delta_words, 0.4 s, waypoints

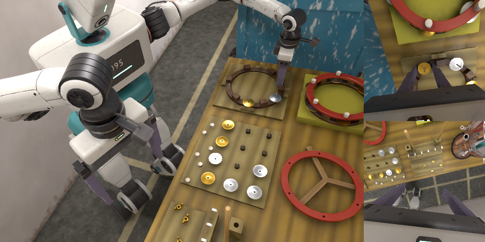R -157 502 287, 0 100 0, -69 0 -72, 128. L 315 789 849, 0 100 0, -38 0 -93, 51. Base. Camera 820, -8 76 64, 99 11 0

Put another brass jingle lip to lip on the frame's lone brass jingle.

L left 3 up 30 near 3 B500500500
